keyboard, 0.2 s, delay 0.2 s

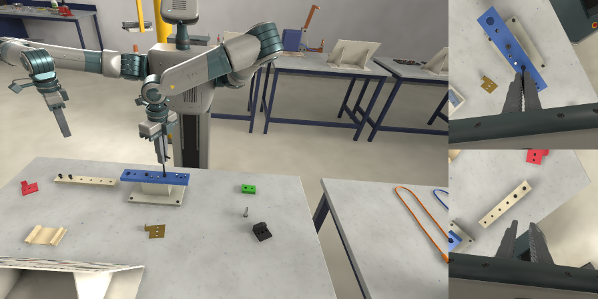R -566 517 769, 0 100 0, -64 0 77, 24. L -185 544 667, 0 100 0, 48 0 88, 5. Base. Camera 724, 4 59 81, 100 -6 0

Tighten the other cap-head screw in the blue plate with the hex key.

L> d1 f4 x5
